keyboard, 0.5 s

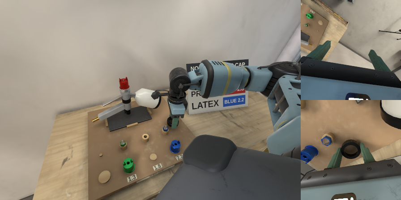R 102 413 382, 0 100 0, -4 0 100, 51. L -312 39 -40, 0 100 0, -70 0 -71, 110. Base. Head -46 38. Camera 458, 0 61 79, 100 0 0

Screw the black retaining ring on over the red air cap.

R> a15 r95 w4 q30 x10
